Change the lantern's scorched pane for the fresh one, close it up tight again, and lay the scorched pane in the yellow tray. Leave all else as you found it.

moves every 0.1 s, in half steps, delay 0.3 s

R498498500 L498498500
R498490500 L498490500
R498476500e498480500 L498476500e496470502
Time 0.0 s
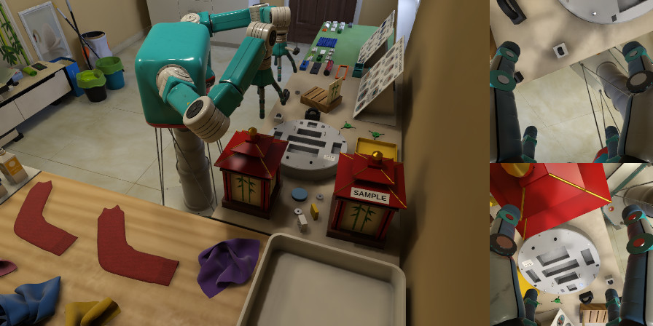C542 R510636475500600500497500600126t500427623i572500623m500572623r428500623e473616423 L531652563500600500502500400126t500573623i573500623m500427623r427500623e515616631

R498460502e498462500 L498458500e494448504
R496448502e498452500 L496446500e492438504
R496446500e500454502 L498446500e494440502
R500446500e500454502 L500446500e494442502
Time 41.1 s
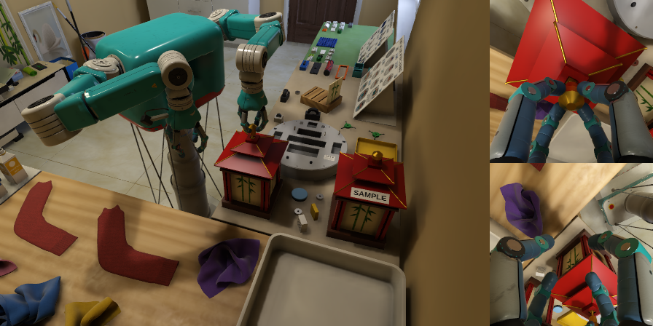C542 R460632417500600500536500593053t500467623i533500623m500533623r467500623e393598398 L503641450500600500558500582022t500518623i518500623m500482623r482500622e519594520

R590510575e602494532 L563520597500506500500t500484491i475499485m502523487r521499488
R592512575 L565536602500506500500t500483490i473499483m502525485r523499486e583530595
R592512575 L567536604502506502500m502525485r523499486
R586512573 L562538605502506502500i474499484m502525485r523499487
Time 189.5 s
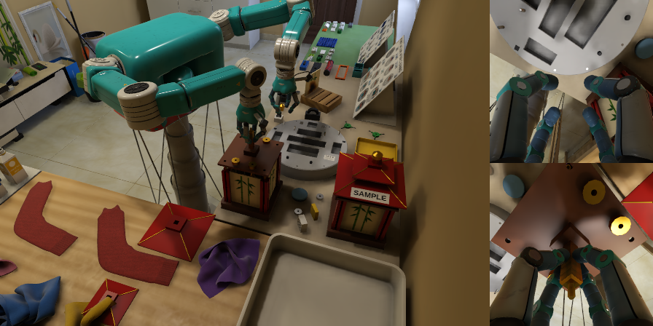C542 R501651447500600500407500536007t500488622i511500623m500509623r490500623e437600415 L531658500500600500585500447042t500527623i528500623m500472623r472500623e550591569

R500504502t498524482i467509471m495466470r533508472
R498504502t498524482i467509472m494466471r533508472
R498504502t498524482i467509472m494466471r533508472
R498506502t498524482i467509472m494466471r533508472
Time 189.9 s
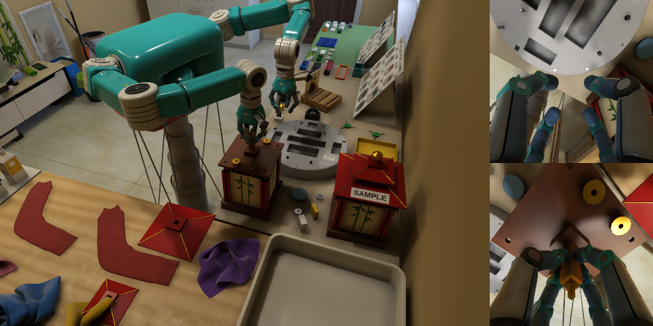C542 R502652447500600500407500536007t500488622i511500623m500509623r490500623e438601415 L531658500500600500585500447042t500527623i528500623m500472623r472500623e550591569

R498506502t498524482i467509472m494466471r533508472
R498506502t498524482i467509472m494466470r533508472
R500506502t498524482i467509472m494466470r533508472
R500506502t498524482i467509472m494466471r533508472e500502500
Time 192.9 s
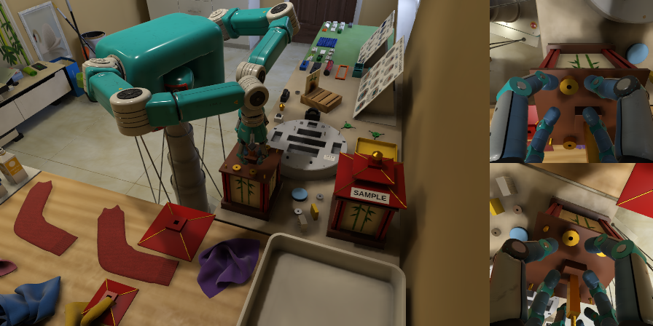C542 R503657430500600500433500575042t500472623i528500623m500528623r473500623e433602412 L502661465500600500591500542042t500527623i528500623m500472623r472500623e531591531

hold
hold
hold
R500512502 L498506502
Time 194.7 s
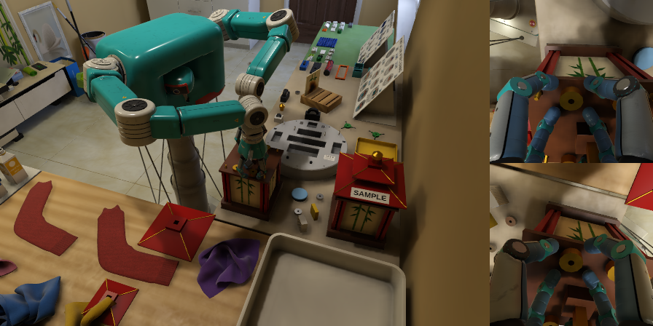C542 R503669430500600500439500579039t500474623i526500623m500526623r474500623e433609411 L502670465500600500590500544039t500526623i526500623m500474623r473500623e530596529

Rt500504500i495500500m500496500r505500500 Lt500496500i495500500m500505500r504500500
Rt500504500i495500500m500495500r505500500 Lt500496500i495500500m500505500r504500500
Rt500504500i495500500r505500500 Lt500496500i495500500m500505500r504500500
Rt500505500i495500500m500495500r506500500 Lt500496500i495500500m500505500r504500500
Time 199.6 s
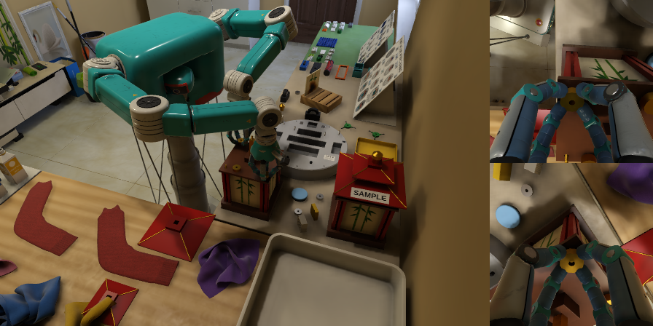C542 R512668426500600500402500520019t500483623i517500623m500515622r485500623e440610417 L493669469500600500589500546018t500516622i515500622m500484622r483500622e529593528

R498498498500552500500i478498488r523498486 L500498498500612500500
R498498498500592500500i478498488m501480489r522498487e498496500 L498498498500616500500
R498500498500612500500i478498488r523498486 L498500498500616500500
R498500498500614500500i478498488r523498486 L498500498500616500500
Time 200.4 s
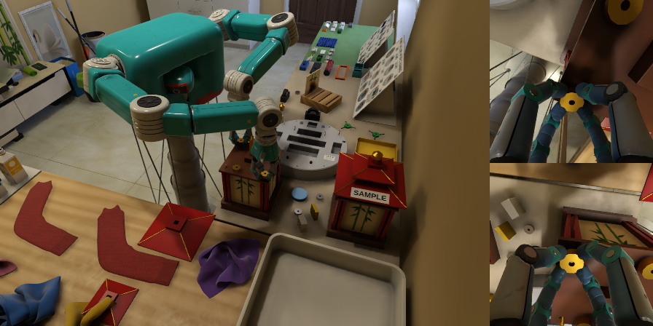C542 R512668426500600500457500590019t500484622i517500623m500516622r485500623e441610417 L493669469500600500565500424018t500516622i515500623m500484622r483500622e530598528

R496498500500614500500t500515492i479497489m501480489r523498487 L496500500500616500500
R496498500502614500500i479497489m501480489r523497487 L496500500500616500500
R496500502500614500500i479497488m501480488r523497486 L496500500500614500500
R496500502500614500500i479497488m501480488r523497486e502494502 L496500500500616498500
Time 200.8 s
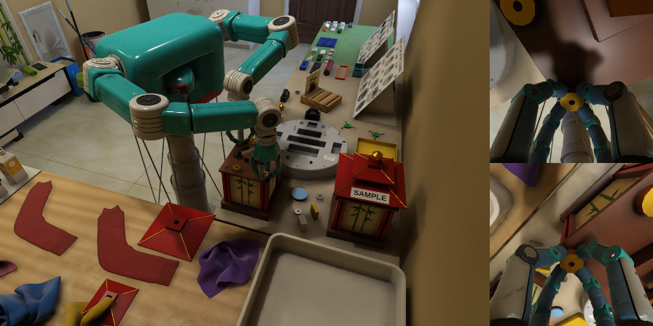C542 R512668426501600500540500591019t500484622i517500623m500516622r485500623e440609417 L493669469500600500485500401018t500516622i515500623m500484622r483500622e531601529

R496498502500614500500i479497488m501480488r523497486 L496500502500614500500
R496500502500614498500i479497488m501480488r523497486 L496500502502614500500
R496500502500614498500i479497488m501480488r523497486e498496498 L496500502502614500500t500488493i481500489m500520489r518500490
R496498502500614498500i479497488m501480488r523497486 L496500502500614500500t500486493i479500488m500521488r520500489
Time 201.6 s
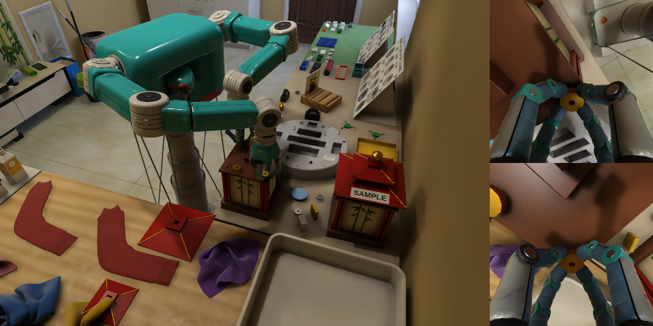C542 R512668426500600499585500448019t500484622i517500623m500516622r485500623e440607417 L493669469500600500404500528018t500516622i515500623m500484622r483500622e532605529

R500500502500614500500i478497488m501480488r522497486 L500500502500614500500
R500498502500614498500i478497488m501480488r522497486 L500500502500614500500
R500498502500614498500i479497488m501480488r522497486e500490500 L500500502502614498500e502504500
R500498502500614498500i478497488m501480488r522497487 L500500502502608498500
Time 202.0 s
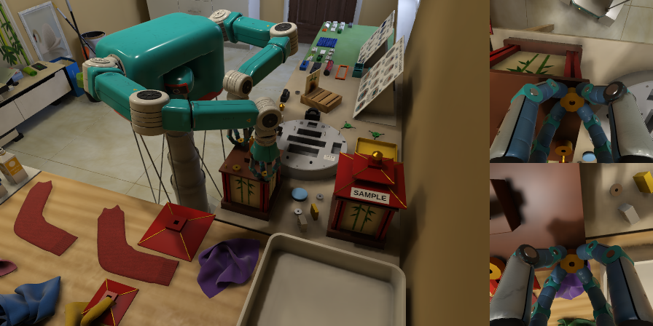C542 R511668426500600500517500401019t500484622i517500623m500516622r485500623e441606417 L493669469500600500459500591018t500516622i515500623m500484622r483500622e532606529

R500498500500614498500i478497488m501480488r522497487 L500500500500568500500
R500498500500606498500i478497488m501480488r522497487e502490502
R500498500500566500500i478497488m501480488r522497487
R498498500500524500500i478497488m501480488r522497487
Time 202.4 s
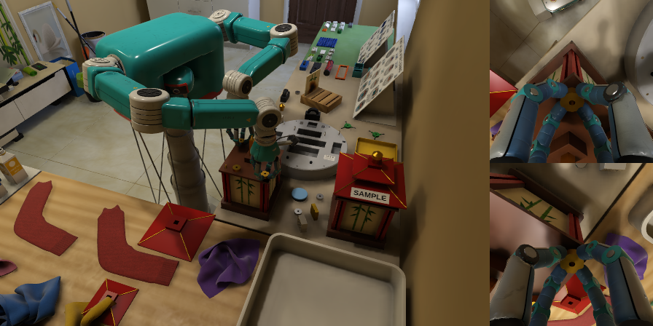C542 R512668426500600500437500422019t500484622i517500623m500516622r485500623e441605417 L493670469500600500536500593018t500516622i515500622m500484622r483500622e532607529

Ri478497488m501480488r522497487
Ri478497488m501480488r522497487
Ri478497488m501480488r522497487 L498498500500500500500
Ri478497488m501480488r522497487
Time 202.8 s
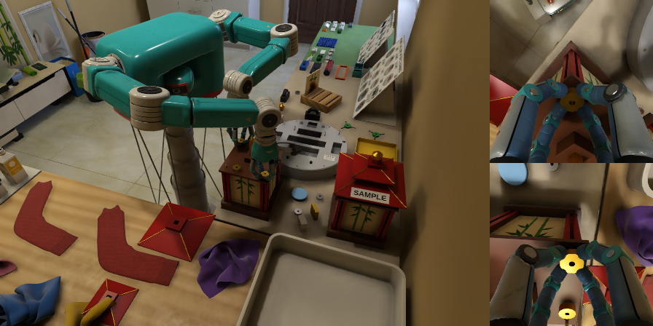C542 R512668426500600500411500454019t500484622i517500623m500516622r485500623e441604418 L493670469500600500540500591018t500516622i515500623m500484622r483500622e532607529

Ri478497488m501480488r522497487
Ri478497488m501480488r522497487
Ri478497488m501480488r522497487 L498498500500500500500
Ri478497488m501480488r522497487
Ri478497488m501480488r522497487
Ri478497488m501480488r522497487
Rt500514492i479498489m501481489r521498488 Li480501489m499520489r519501490
R500498500500498500500t500507497i490499496m501490496r511499495 Lt500493497i490500496m500510496r510500496
R500498500500494500500t500499500i500500501m500500501r500500501 Lt500501500i500500501m500500501r500500501
R500498500500464500500t500498500i502500500m500501500r499500500 L500498500500496500500t500502500i502500500m500498500r499500500
R500500500500420500500t500497500i503500500m500502500r498500500 L500500500500492500500t500503500i503500500m500497500r498500500
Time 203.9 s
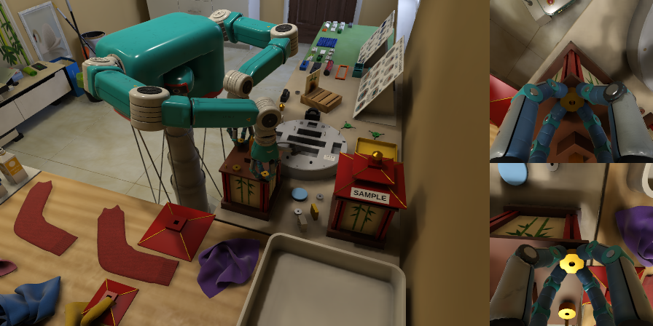C542 R512668426500600500412500453019t500484622i517500623m500516622r485500623e441604418 L493669469500600500541500591018t500516622i515500623m500484622r483500622e532607529

R500500500500392500500t500497500i503500499m500503499r497500499 L500500500500462500500t500503500i503500499m500496499r497500499
R500496502498384500500t500494500i505500499m500506499r493500499e502506500 L500498500500418498500t500505500i508500500m500494500r494500500
R498494502498384500500t500496500i505500500m500506500r492500499 L500496502500392498500i508500499m500494500
R498496502500384502500t500497500r494500500 L498496502498384500500t500503500i506500500
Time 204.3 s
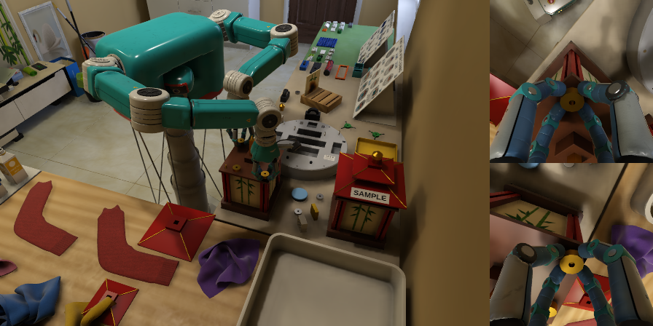C542 R512669426500600500437500423025t500481623i520500623m500518623r482500624e441605417 L493670469500600500536500593024t500519623i518500623m500482623r481500623e532607529

R498498500500384502500r498500500e500502500 L498496500498384500500t500502500
R500496502500384500500 L500496500498384500500i500500501
R498494502500384500500 L498496502498384500500
R496498502500384502500 L498498502500384500500
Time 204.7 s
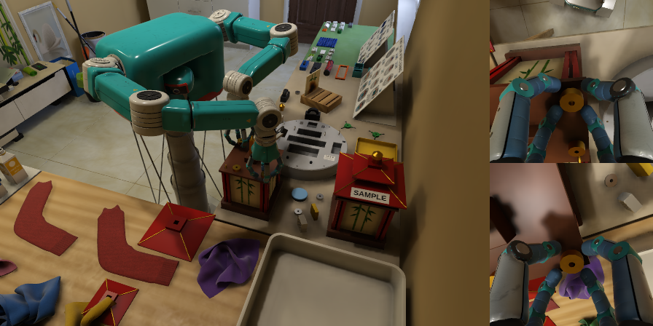C542 R512669426500600500519500402035t500476623i524500623m500524623r475500623e441606417 L493670469500600500459500591034t500524623i525500623m500476623r476500623e532606529

R498498500500384502500e498504500 L498498500500384502500
R500498500500384500500 L498498500498384500500
R500496502500384500500 L500496502498384500500
R498496502500384500500e502502500 L498496502498384500500
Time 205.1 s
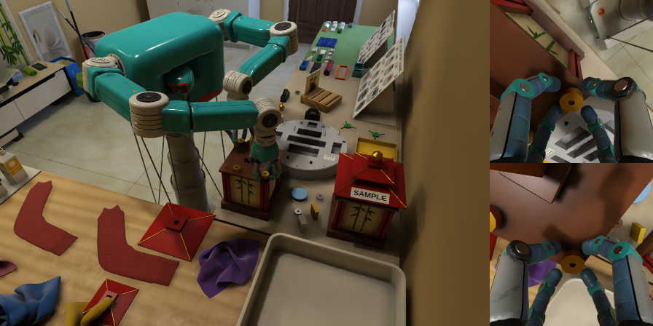C542 R511669426500600500587500451035t500476623i525500623m500524623r475500623e440607417 L493670469500600500404500527036t500524623i525500624m500475623r475500623e532605529

R498496502500384500500 L498496502500384500500
R500496500498384500500 L498496500500384500500
R498498500498382500500 L500498500500382500500
R498496502500384502500e504502502 L500498502498384500500
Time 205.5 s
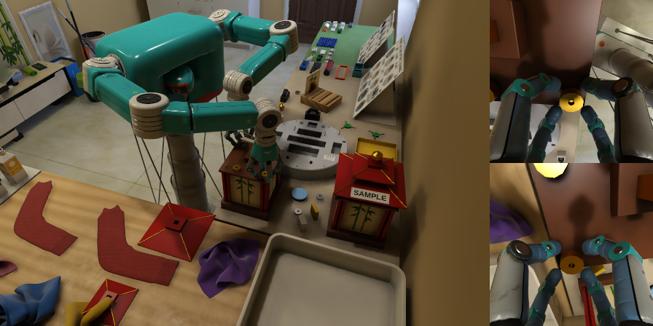C542 R512668426500600500594500535035t500476623i525500623m500524623r475500623e440608417 L493670469500600500417500444036t500524623i524500624m500475623r475500623e532604529

R500496502500384502500 L500496502498386500500
R500496502500384500500 L498496502500386500500
R498498500500384500500e500498500 L498498502500384500500
R498498500500384500500 L498498500498382500500
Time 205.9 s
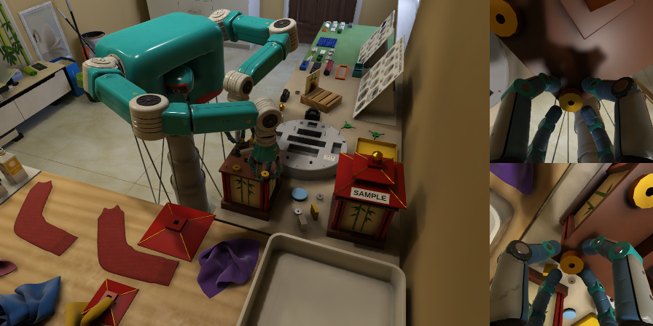C542 R511668426500600500533500594035t500476623i525500623m500524623r475500623e440609417 L493669468500600500490500400036t500524623i524500624m500475623r475500623e532603529

R500496502500384500500 L498496502498384500500
R498498502500384500500 L500498502500384500500
R500496500498384500500 L500496500500382500500
R498496502498384500500 L498496502500382500500
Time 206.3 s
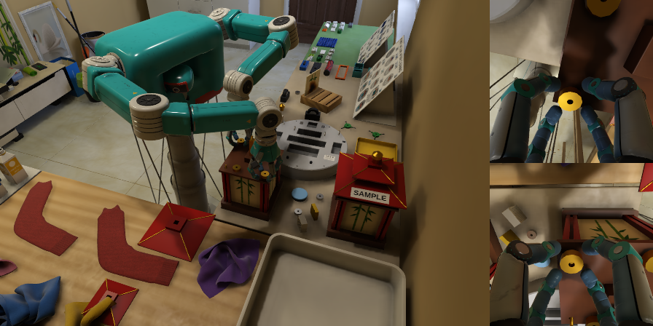C542 R512668426500600500449500586035t500476623i525500623m500524623r475500623e440609417 L493669469500600499569500428036t500524623i524500624m500475623r475500623e531601529

R498496504500412500500e502494500 L498496502498384500500
R498496500500460500500 L498498502498384500500e494480500
L498498502500414500500
L500496500500462500500
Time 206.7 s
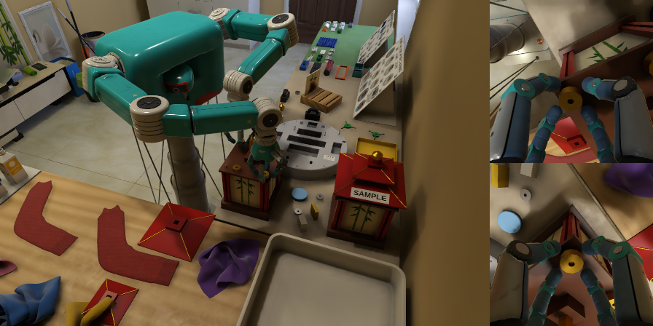C542 R512668426500600500402500519035t500476623i525500623m500524623r475500623e440611417 L493669469500600500600500508036t500524623i524500624m500475623r475500623e531599528

hold
hold
L498498502500500500500
hold
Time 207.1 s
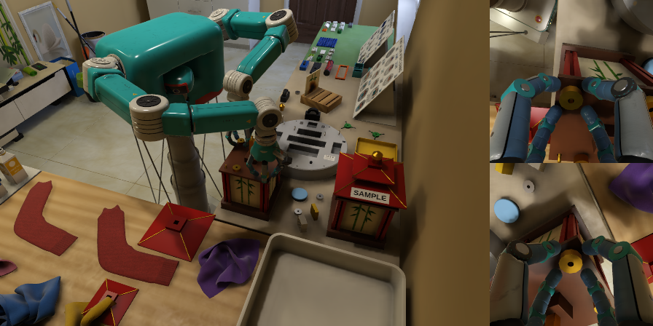C542 R512668426500600500401500510035t500476623i525500623m500524623r475500623e440610417 L493669469500600500584500554036t500524623i524500624m500475623r475500623e530596528

hold
R500500502
hold
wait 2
Rt500504500i495500500m500496500r504500500 L498498502500502500500t500496500i494500499m500504500r504500500
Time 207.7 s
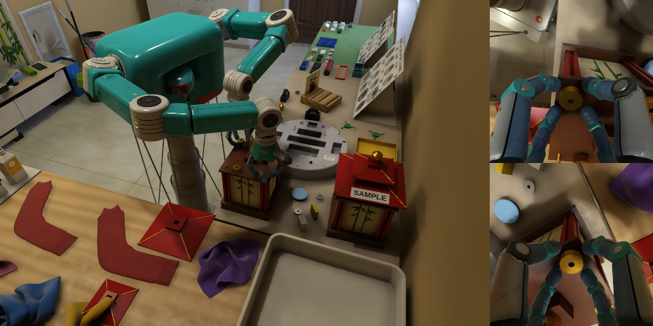C542 R512668426500600500401500510035t500476623i525500623m500524623r475500623e440610417 L493669469500600500584500554036t500524623i524500624m500475623r475500623e530596528

Rt500509500m500490500r510500500 L498498502500506500500t500490500m500510500r510500500
R498496502500502500500t500504500i495500500r507500500 L498496500500508500500t500493500m500505500
R498496502500506500500t500504500i495500500m500495500 L500496500500516500500i495500500m500505500r505500500
R498496500500508500500t500503500i495500500m500501500r504500500 L498498502500554500500t500501500m500501500r503500500
R500496500500516500500t500501500i499500499m500498499r502500499 L498498502500594500500t500499499i499500499m500502499r502500499
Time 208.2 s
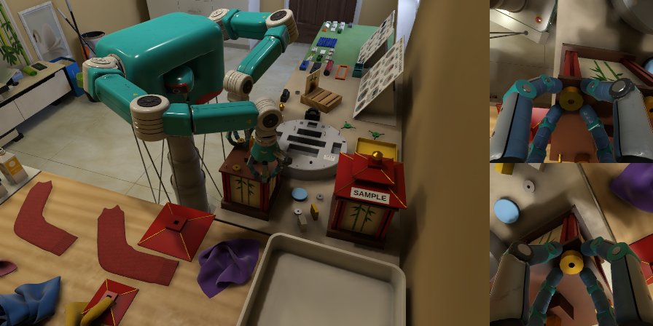C542 R512668426500600500401500510029t500479623i522500623m500521623r478500623e440610417 L493669469500600500585500552029t500521623i521500623m500478623r478500623e530596528

R500498500500554500500t500505497i493500496m500490495r509500496 L498496500500610500500t500493497i492500496m500510495r510500495
R498498502500592498500t500509495i486500492m500481491r516500491 L500496500500614500500t500487494i484500491m500518491r519500490
R498496500500612498500t500512493i482500490m500478488r520500489 L498498500500616498500t500484492i479500488m500522488r523500487
R498496500500614500500t500509495i486500493m500483492r516500492e498496500 L498496500500616498500
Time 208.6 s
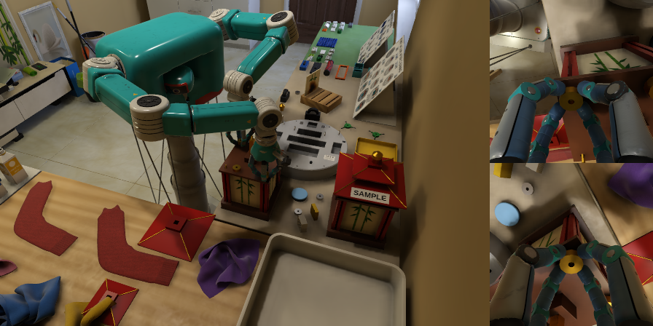C542 R512668426500600500402500517023t500483623i518500623m500519623r482500624e441610417 L493669469500600500599500516023t500518623i518500623m500482623r483500624e530597528

R498496500500614500500t500508496i488500494m500485493r515500493 L500496502500616500500m500521488r521500488
R498496500500616500500e498494500 L500496502500616500500
R498496500500618500500m500484492 L500496500500616498500
R498496500500618500500t500510495i486500493m500482491r517500491 L500496500502616498500
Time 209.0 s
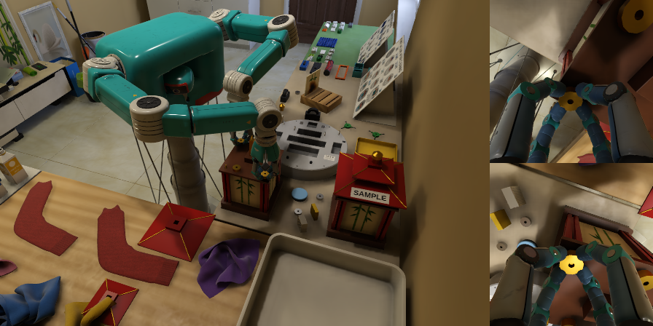C542 R512669426500600500441500581019t500484622i516500622m500516622r484500622e440610417 L493670469500600500576500435019t500516622i517500622m500484622r485500622e531600528

R498496500500616498500t500511494i483500491m500480489r519500489e502490500 L500496500502616500500
R498496500500616498500t500508496i488500494m500484492r515500492 L500496500500616500500
R498496502500616500500t500509496i486500493m500482491r517500491 L500496500500616500500
R498496502500616500500t500508496i488500494m500484492r514500492 L498496502500616500500
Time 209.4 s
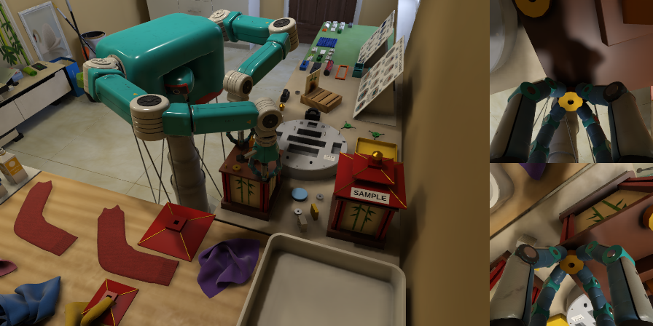C542 R512669426500600500524500597019t500484622i516500622m500516623r484500622e440610417 L493670469500600500500500400018t500515622i517500622m500484622r485500622e531603528

R498496502500616500500 L498496500500616500500
R498496502500614500500e504494502 L498496500500614500500
R498496502500616500500 L496496500500616500500
R498496502500616498500 L496496500500616500500
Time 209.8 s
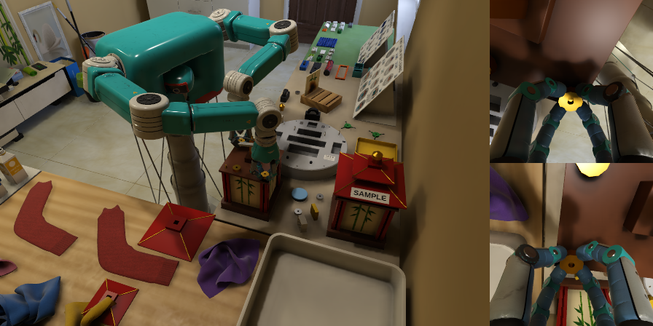C542 R512669426500600500590500544019t500484622i516500622m500516623r484500622e440608417 L493670469500600500423500436018t500515622i517500622m500484622r485500622e532604529

R498496502500616498500t500509496i487499494r516499492e500492500 L496496500500616500500
R498496502500616498500t500508496i488499494r515499493 L496496500500616500500
R498496502500616500500i488499494 L496496500500616500500
R498496502500616498500i488499494 L496496500500618500500
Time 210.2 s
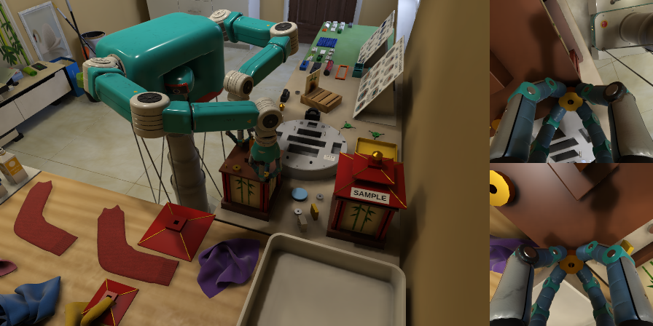C542 R512669426500600500592500461019t500484622i516500622m500516623r484500622e440608417 L493670469500600500401500516018t500515622i516500622m500484622r485500622e532606529

R498496502500616498500e502492500 L496496500500616500500
R498496502500616498500 L496496500500616500500
R498496502500616500500 L496496500500616500500
R500496502500616498500e502492502 L496496500500608500500e500502498
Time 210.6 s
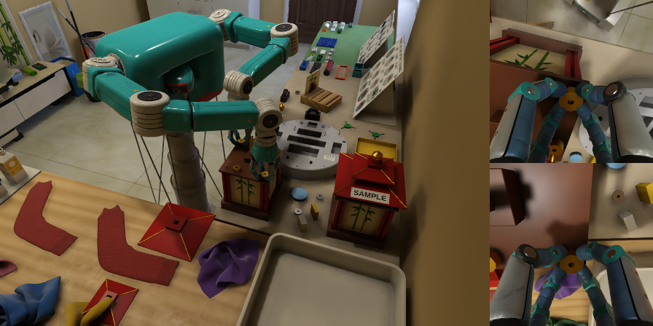C542 R512669426500600500529500404019t500484622i516500622m500516623r484500622e441607417 L493670469500600500449500586018t500515622i516500622m500484622r485500623e532607529

R500496502500614498500i488499494r515499492 L496496502500568500500
R498496502500608498500t500509496i487499494m500483491r516499492 L496496502500526500500i481499489m501520488r521499487
R498496502500568500500t500510495i485499492m500481489r518499490
R498496502500524500500t500508496i488499494m500484492r515499492
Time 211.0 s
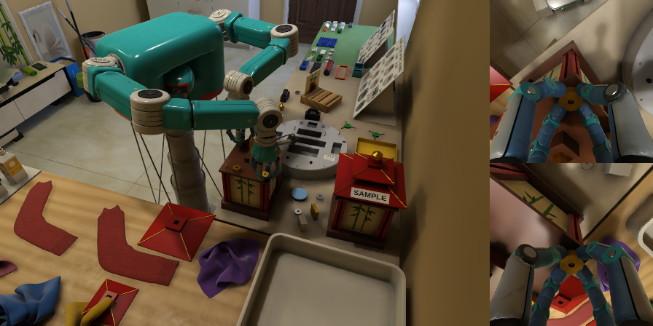C542 R512669426500600500446500416019t500484622i516500622m500516623r484500622e441605418 L493670469500600500530500595018t500516622i516500622m500484622r485500623e532607529

Ri488499494r514499492
Ri488499494r514499492
Ri488499494r514499493 Li481499490m501520489r521499488
Ri488499494r514499493
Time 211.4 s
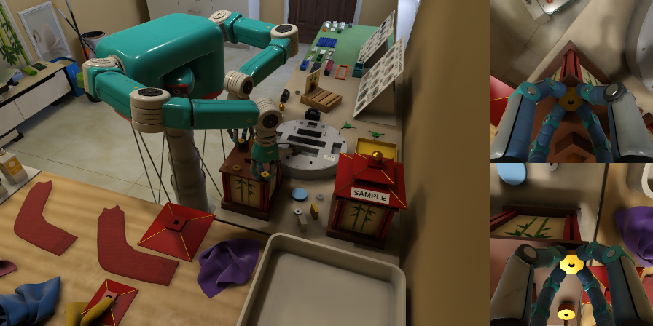C542 R512669426500600500411500454019t500484622i516500622m500516623r484500622e441605418 L493670469500600500540500591018t500516622i516500622m500484622r485500622e532607529

R498494502i488499494r514499493
Ri488499494r514499493
Ri488499494r514499493
Ri488498494r514498493
Ri488498494r514498492
Ri488498494r514498492
Rt500504498i494499497m500492496r508499496 Lt500493497i490499496m501511495r511499495
R498494502500496500500t500499500i499500500m500499500r500500501 Lt500501500i499500500m500501500r501500500
R498494502500468500500t500498500i501500500m500501500r499500500 L496496502500498500500t500501500i501500500m500499500r499500500
R498496502500424500500t500497500i503500500m500503500r497500500e500500500 L496496502500494500500t500502500i503500500m500497500r498500500
R498496502500396500500t500497500i503500500m500503500r496500500 L498498502500468500500t500503499i504500499m500496499r497500499
R500496502500386500500t500492500i508500500m500509500r491500500 L498498502500424500500t500508500i508500500m500492500r491500499
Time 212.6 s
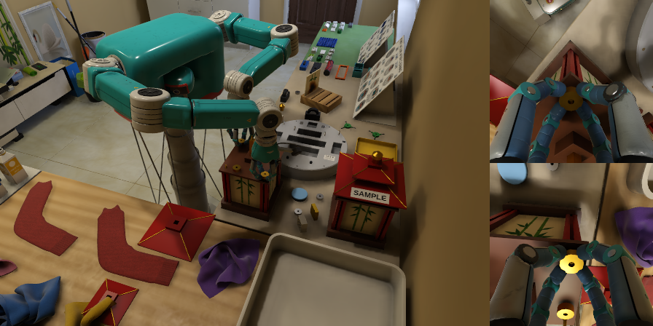C542 R512669426500600500414500449021t500483622i517500622m500517623r483500623e441605418 L493670469500600500540500592021t500517623i517500623m500483623r483500623e532607529

R498498502500384500500t500492500i509500500m500510499r491500500 L498498502500396500500t500509500i508500500m500491500r489500499
R498498502500382500500t500493501i507500501m500508500e500504498 L500496500498386500500i507500501m500493501r492500500
R498498500500384500500m500504500 L500498500498384500500
R498496502498384500500 L500498502498382500500
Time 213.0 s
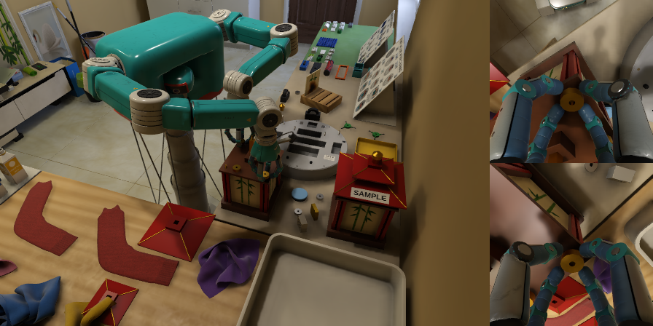C542 R512668426500600500473500404032t500477622i523500622m500523623r478500623e441605417 L493670469500600500503500600032t500523623i522500622m500478622r478500623e532607529

R498498502498384502500e498504500 L498498502500382500500m500499500
R498498500500382502500 L498496502500382500500
R498496500500384502500 L498496502498384500500
R498496502500384500500e498502498 L498496500498384500500
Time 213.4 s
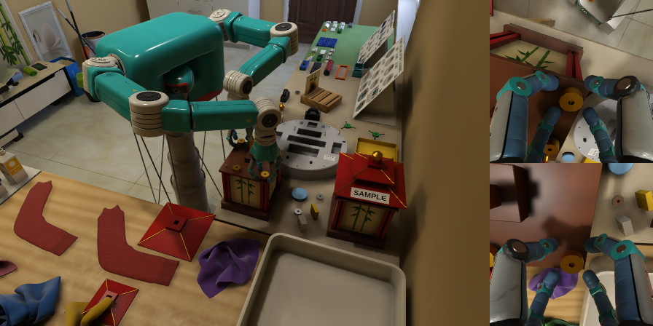C542 R512668426501600500556500417043t500472623i528500623m500528623r472500623e440607417 L493670469500600500426500567042t500528623i527500623m500473623r472500623e532606529

R498498502500384500500 L498498500500384500500
R500498500500382500500 L500498500500384500500
R500496500500382500500e500502500 L500496500498384500500
R498498502498384502500 L498496502498384500500
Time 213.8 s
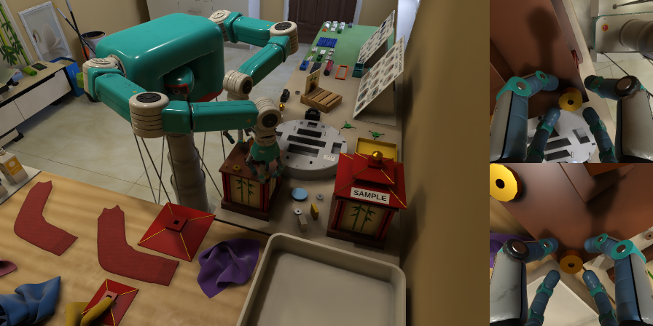C542 R511669426500600500599500490043t500472623i528500623m500528623r472500623e440608417 L493670469500600500401500486042t500528623i528500623m500472623r472500623e532605529

R498496502498384500500 L498496502498384500500
R498498502500384500500 L498498502500384500500
R500496500500386502500e500502502 L500498502500384500500
R500496500498384502500 L500498500498384500500
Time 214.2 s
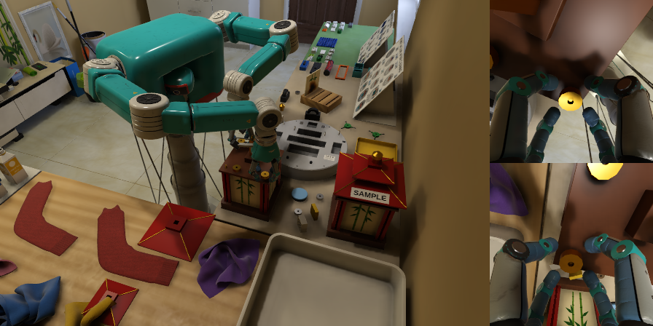C542 R512668426500600500571500570043t500472623i528500623m500528623r472500623e440608417 L493669469500600500447500415042t500528623i528500623m500472623r472500623e532604529

R500496502500382500500 L500496502498384500500
R498498502500382500500e502500500 L498498502500384500500
R498498502500384500500 L498498500500384500500
R500496502500384500500 L498498502498384500500
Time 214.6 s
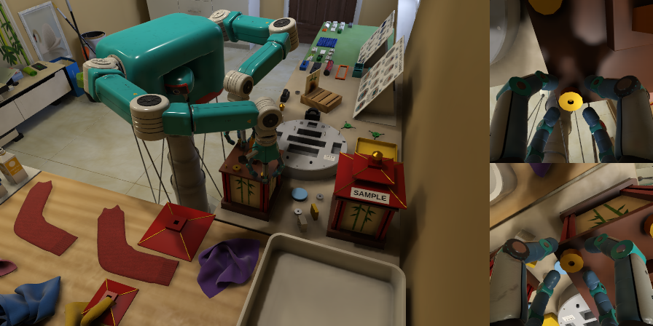C542 R512668426500600500492500600043t500472623i528500623m500528623r472500623e440609417 L493670469500600500531500405042t500528623i528500623m500472623r472500623e531602529

R498498502500384500500 L498498502498382500500
R498496500498384500500e502496500 L500496502500384500500
R498496500498410500500 L498496502500384500500
R500496502500456500500 L498496502498384500500
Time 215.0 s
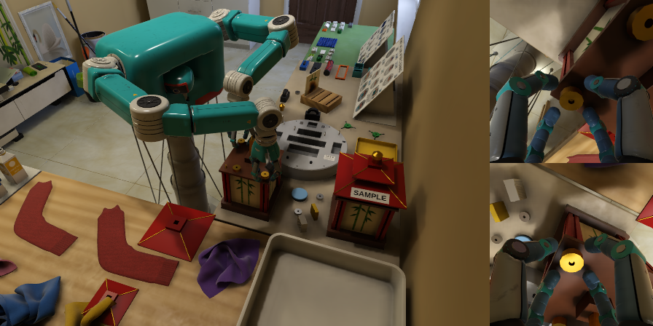C542 R512668426500600500419500558043t500472623i528500623m500528623r472500623e440610417 L493670469500600500593500462042t500528623i528500623m500472623r472500623e531600529

L498498502500410500500
L500498500500454500500
hold
hold
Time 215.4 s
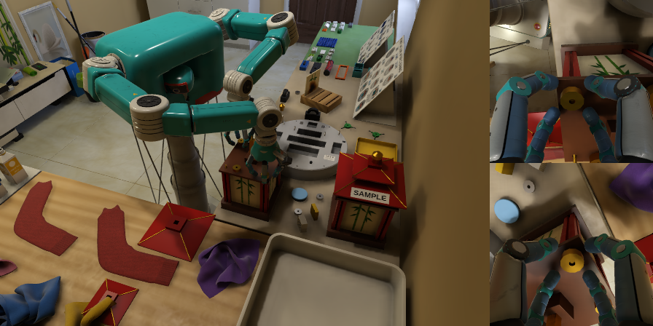C542 R512668426500600500400500510043t500472623i528500623m500528623r472500623e440610417 L493669469500600500590500544042t500528623i528500623m500472623r472500623e530597528

Rt500505500i495500500m500496500r503500500 L498496502500504500500t500497500i497500500m500504500r503500500
Rt500512500i488500500m500488500r511500500 L498496502500506500500t500489500i489500500m500512500r511500500
R498496500500502500500t500513500i487500500r511500500 L498498502500508500500i489500500
R498496500500506500500t500506500i494500500m500492500r510500500 L498498500500516500500i492500500m500508500
